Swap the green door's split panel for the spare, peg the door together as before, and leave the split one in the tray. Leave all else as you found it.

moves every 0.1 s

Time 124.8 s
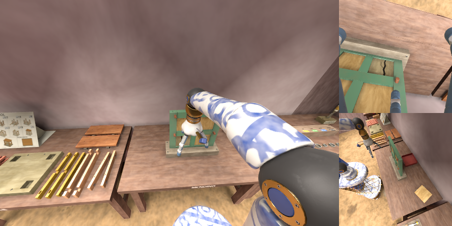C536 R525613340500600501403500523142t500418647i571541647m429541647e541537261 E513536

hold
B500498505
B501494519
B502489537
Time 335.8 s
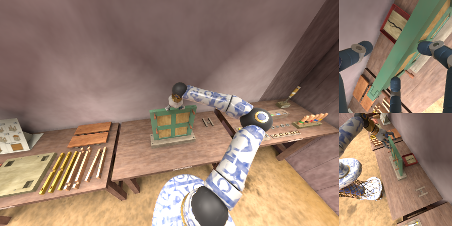C543 R508624399493582557508557418069t500456647i537521646m464521646e581578321 E490543

R493505456504504500500t500512500i490494500m510494500e509488482
R480510464509502501500t500512500i490494500m510494500e500489491
R469513472514500502500t500512500i490494500m510494500e492490500
R464516478518499502500t500512500i490494500m510494500e483492509
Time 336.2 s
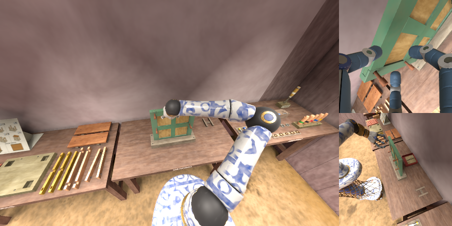C543 R498628385493571570505570429041t500471647i525514646m475514647e581573317 E490543

R465516481519498502500t500506498i494496498m507496498e478496515
R470515485519498503500t500519492i477487488m523487488e476500520
R475514489519498503500t500502500i498499500m502499500e473505523
R480513493519498503500t500509497i489494495m511494495e473510524
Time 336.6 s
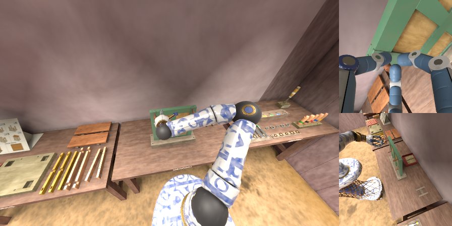C543 R486634379488549587504587452013t500483644i512507642m489507642e571573325 E490543

R483512496519498503500t500493504i509505506m491505506e472515525
R486511498520498503500e471519526
R488511499520498503500
R489511500520499503500
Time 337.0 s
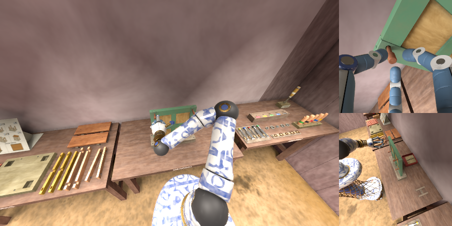C543 R480638379484521596501598479026t500479646i518510646m482510646e559580335 E490543

R489511500519499502500
R490509500516499502500
R493507499512499502500
R497504499507500501500
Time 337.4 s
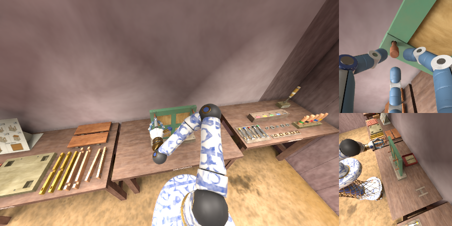C543 R477641379483500599498600499027t500478646i519511647m482510647e547590343 E490543

hold
hold
hold
R498500507500499500500
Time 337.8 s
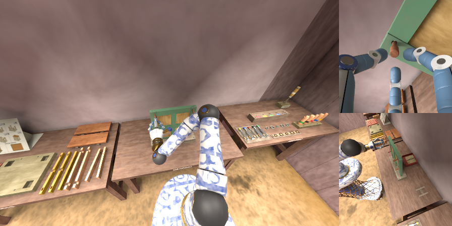C543 R477641379483499599498600500027t500478646i519511647m482510647e546592343 E490543

R496500514
R496500516
R497500514
R499499508
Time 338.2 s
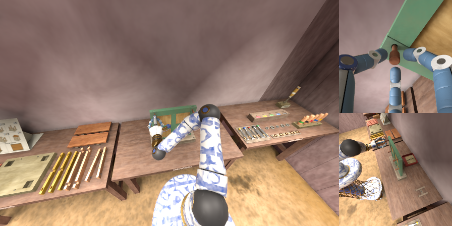C543 R475641385483499598498600501027t500478646i519511647m482510647e547591343 E490543

hold
hold
R500500500t500502500i498499500m503499500
Rt500505500i496498500m505497500
hold
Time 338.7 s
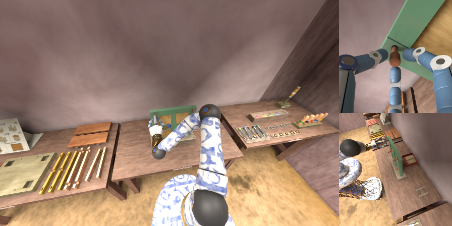C543 R475641386482499598498600501024t500480646i518510647m484510647e547591343 E490543

Rt500505500i495498500m505497500
Rt500505500i496497500m504498500
Rt500505500i496497500
Rt500508496i489493494m512493493
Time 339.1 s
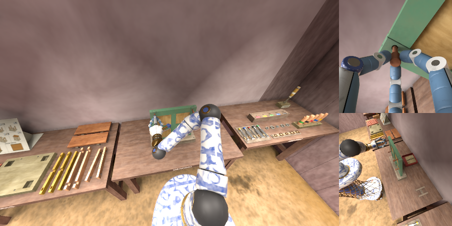C543 R475641386482499598498600501014t500485647i513508647m488507647e547591343 E490543

Rt500519488i476486482m524486481
Rt500522485i472484477m528483476
Rt500519488i475486481m525486481
Rt500522486i472484477m528484477
Rt500525483i469482473m531482473
Rt500526482i468481471m532481471
R500500500t500527482i467481470m532481470
R499499505499500499500i467480469m533481469
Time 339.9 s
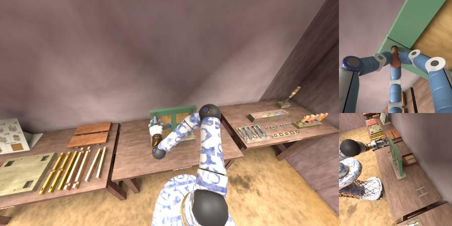C543 R475641386482499598498600500009t500487645i511507645m490506645e547591343 E490543

R498499510498500499500t500527481
R498499513498500500500
R498500514
R497500518t500528480i465479466m534480467
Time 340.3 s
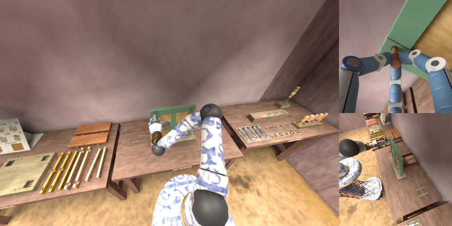C543 R474641390482501598499600498009t500487644i511507645m490506645e548590343 E490543

R496501522t500530478i463477463m536479463
R496501523t500532476i462477460m538478460
R497501522t500533475i462477459m538478458
R498501518t500533474i461476457m539477457
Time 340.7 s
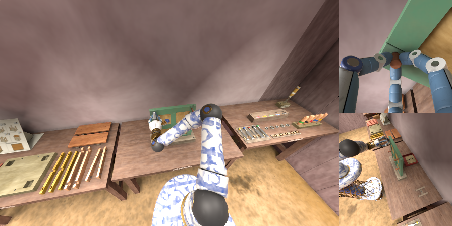C543 R473641396482501598498600499009t500487644i511508644m491506644e548590343 E490543

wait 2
Rt500534473i461476456m539477456
R499501508t500527481i467479469m533481469
R500501505t500510495i487492492m513492492
R501500500500499500500t500499500i500500501m500500501
